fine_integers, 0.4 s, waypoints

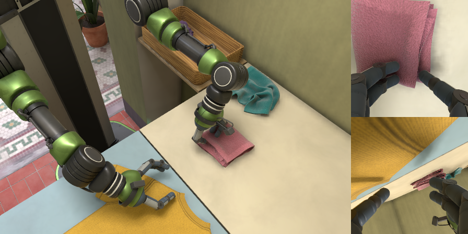R 478 -148 45, 41 74 -54, -73 61 29, 60, tips 0 -39 146, 12 38 147, -12 38 147. L 503 54 37, 4 11 -99, -32 -94 -12, 28, tips 0 23 145, 12 -23 146, -12 -22 146. Base. Camera 683 -412 776, -33 51 -79, 84 54 0
47801,-14754,4483,-7889,21106,8109,6008,0,-3929,14565,1151,3793,14674,-1152,3786,14653,50287,5426,3723,-29873,4947,-394,2841,0,2257,14492,1151,-2346,14594,-1152,-2241,14618,0,0,0

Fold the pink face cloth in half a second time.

47809,-14761,4480,-7890,21103,8107,6075,0,-3958,14567,1152,3831,14677,-1151,3842,14657,50367,5696,3112,-29579,4915,-418,1588,0,1357,14225,1152,-1653,14446,-1152,-1424,14452,22,-23,1
